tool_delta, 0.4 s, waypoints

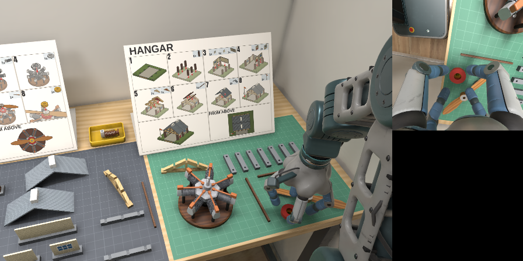R 259 637 439, 0 100 0, 29 0 96, 57, tips 0 -38 157, 38 0 158, 0 38 157, -38 0 158. Base. Camera 688, 3 68 73, 100 -5 0

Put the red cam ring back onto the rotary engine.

R501500505500500500499i500500500m500500500r500500500
